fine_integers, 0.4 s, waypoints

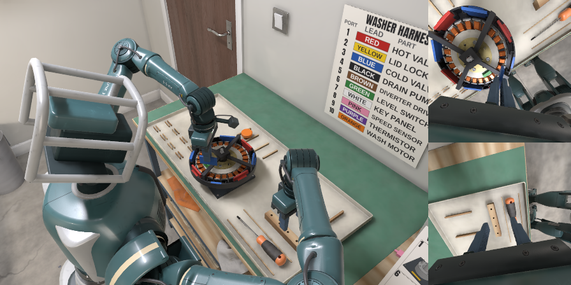R 407 -233 156, 0 1 -100, -100 -1 0, 46. L 353 84 166, 0 1 -100, -75 -66 0, 5. Base. Camera 19 -561 878, 36 65 -67, 83 -55 -7
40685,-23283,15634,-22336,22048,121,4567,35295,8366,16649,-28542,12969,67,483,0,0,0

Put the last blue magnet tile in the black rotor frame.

40687,-23283,15646,-22331,22042,134,4567,35437,4549,13235,-29027,12019,-23,0,11,-10,-3
